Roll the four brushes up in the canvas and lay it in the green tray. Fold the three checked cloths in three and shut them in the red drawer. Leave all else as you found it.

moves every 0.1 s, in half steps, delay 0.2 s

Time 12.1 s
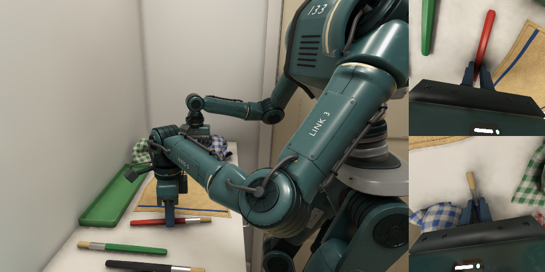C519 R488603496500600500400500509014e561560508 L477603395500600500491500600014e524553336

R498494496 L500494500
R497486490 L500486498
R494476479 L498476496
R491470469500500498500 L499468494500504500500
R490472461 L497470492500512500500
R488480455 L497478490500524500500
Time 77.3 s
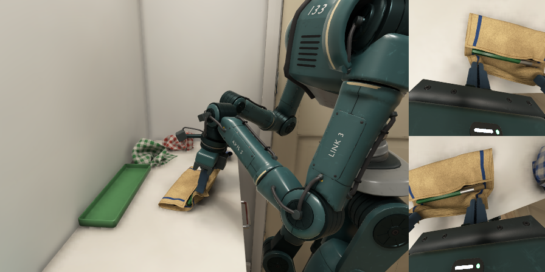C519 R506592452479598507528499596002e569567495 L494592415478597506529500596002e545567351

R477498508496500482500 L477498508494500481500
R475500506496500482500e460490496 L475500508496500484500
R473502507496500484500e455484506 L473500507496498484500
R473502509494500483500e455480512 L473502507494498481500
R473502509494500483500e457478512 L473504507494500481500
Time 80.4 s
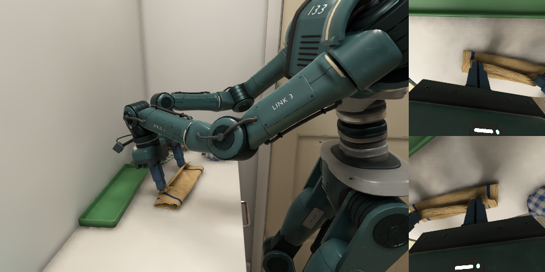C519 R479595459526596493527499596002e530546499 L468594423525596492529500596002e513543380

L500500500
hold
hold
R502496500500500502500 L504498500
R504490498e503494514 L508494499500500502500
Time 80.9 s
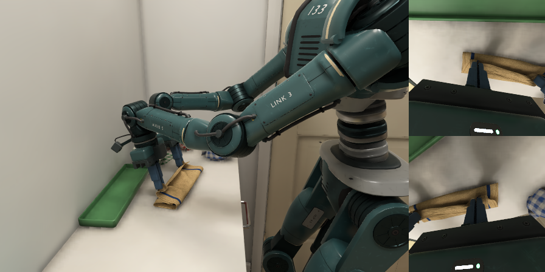C519 R478595460526596493527499596002e529545498 L467594423525596492529500596002e512542381

R508486499502502504500e502490520 L510490497500500504500
R512482497501502506500e506492523 L510484497502500504500
R514480497501500506500e505490527 L512480497501500506500
R515478495501500506500e501484528 L515480495501500506500
R513476495501500506500e501482528 L515480495501500506500
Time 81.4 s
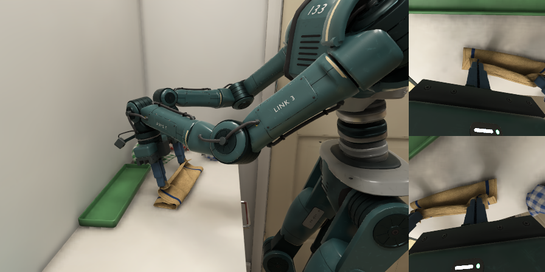C519 R480591459522597494528500596002e530544502 L469591423522597493529500596002e514545378

R515478495501502508500e501482528 L515478493501500506500e506512476
R516482496501502508500e506490523 L515482493503500508500e501510466
R519484494501500508500 L519486494503500508500e500508462
R521486494503500508500 L523488494503500508500e503510464
R521488494503500508500 L523488494503500508500e505510468
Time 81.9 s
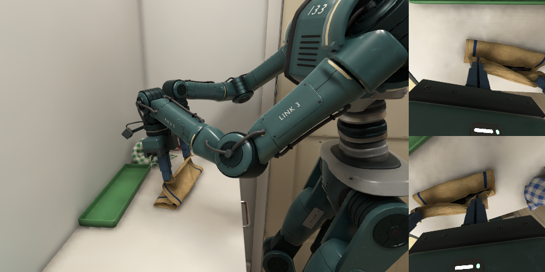C519 R484585458514599495529500596002e531540510 L473586421514599495529500596002e516549372

R523490494503500508500 L523488494503500508500e507510471
R523490494503500510500 L523488494503500508500e507508473
R523492494503500510500 L523490494503500510500e503506468
R523494494503500510500 L523492492503500510500e501502464
R521494492503500510500 L521494492503500510500e503502466
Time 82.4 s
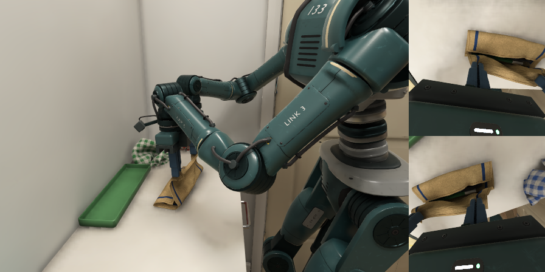C519 R491582456505600498529500596002e534541513 L480582419505600498529500596002e518552363

R519492492503500510500 L519494494503500510500e503502472
R512488497501500506500e501494508 L512488497e496496482
R502482500e491484509 L502482500e489488493
R494480503500500498500e485480507 L494482501e482484500
R490482503498500496500e484480504 L488484503498500496500e480482502
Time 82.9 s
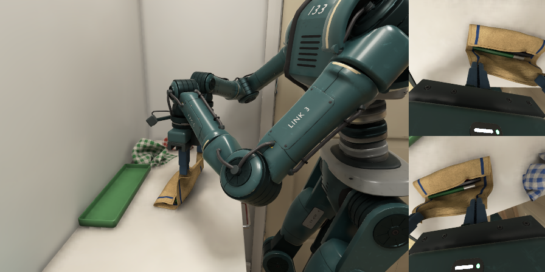C519 R495579455497600501528500596002e537541515 L484580418497600500529500596002e518552355

R488488503498500496500e485480505 L488488503e480480504
R490492503e488482503 L492492503500500496500e484484500
R496496502500500498500 L496496502
hold
hold
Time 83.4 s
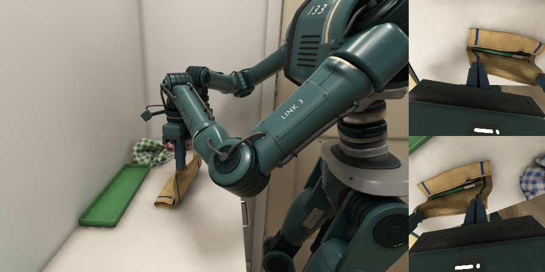C519 R493576455500600500528500596002e533536517 L482576418500600500529500596002e513548355

hold
R496496502e496492504 L498496502
R492490501e491484505 L494492503e486486499
R492490503e489480505 L492488503e482478496
R492490503e491482505 L492486501e484480496
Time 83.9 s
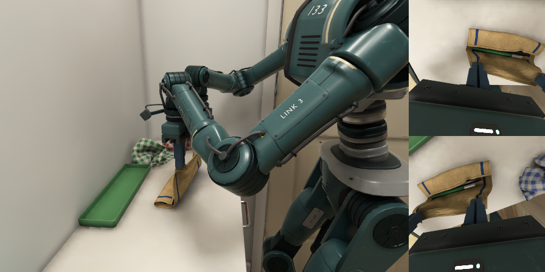C519 R492575455500600500528500596002e532535517 L481576419500600500529500596002e513547355

R492490503e494488503 L494488501e486484497
R492490503 L492488501e486484499
R494494501 Le492490499
hold
hold
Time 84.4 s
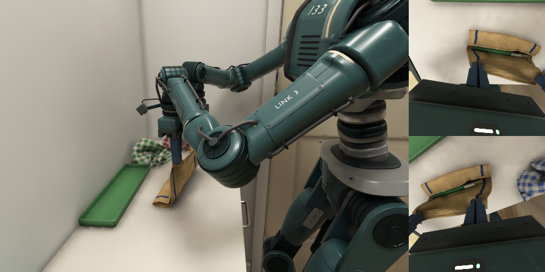C519 R490573456500600500528500596002e530531518 L479572419500600500529500596002e509542354

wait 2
R496500502 L496500502498500498500
R492500503500500498500 L492502503e490486501
R487500505498500496500 L487502505498500498500e484480500
R484502504498500496500 L482502504498500496500e485480505
R482504504498500496500 L479502506501500494500e485480509
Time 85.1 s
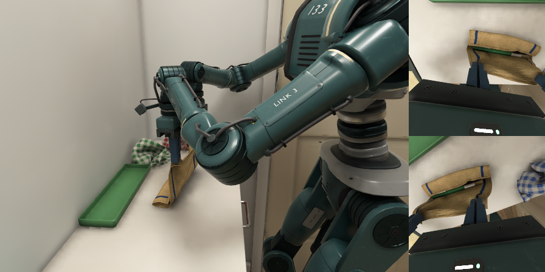C519 R489573456501600500528500596002e529530517 L479573420502600499529500596002e507541354

R479504506498500496500 L477502506500500496500e485480509
R479506506498500496500 L477506506498500496500e487480511
R479508506498500496500 L477508506498500496500e487480513
R479510508498500496500 L477510506498498496500
R479510508498500496500 L479512506498500496500
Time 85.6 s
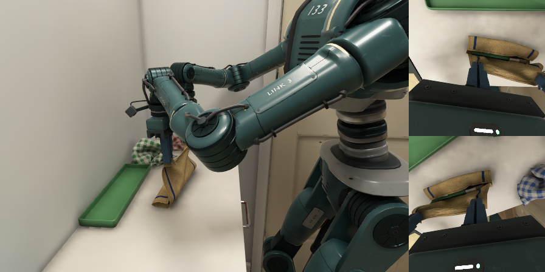C519 R484574458505600498528500596002e528530516 L473574421506600498529500596002e503535356

R479510506498500496500 L479510506498500496500
R480512504498500496500 L479512506498500496500
R481514506498500496500 L479514506500500496500
R481516506 L481516506500500498500
R481516506500500498500 L482516504498500498500
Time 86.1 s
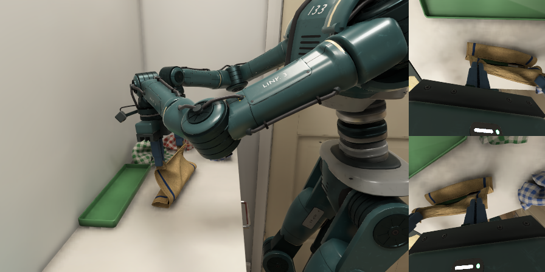C519 R478577460510599497528500596002e525530513 L467577423511599496529501596002e501532362

R484516504500500496500 L482516504498500498500
R485518505498500496500 L484518504500500498500
R485520505 L485520505500500498500
R487520505500500498500 L486518503498500498500
R487518505 L488516503
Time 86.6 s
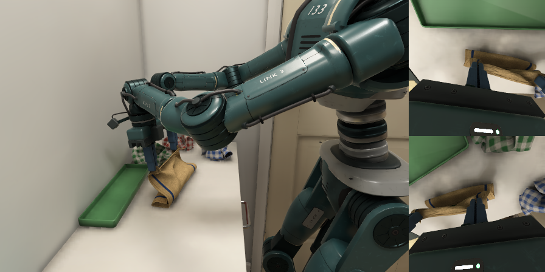C519 R473581461513599496528500596002e524530510 L462581424514599496529500596002e501530367

R490512503 L492514501
R494508501 L494510501
R498504500500500500500 L498504502500500498500
hold
L500500500
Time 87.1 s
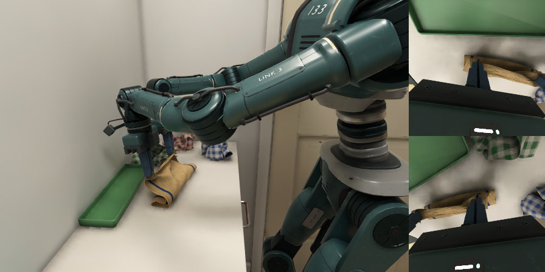C519 R470586462514599496528500596002e523531508 L459586425515599495529500596002e501529371

hold
R500502502 L500502500
R496512504 L496514502
R492524503 L494526503
R490528501 L492530503
R490526503500500500500 L490526501
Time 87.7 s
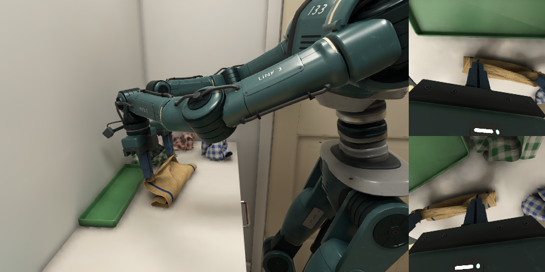C519 R469588462515599496528500596002e523531507 L458588426516599495529500596002e501529373

L492514499
R498504500
R500500500
L500500500
R500500500500500500533 L500500500500500500533
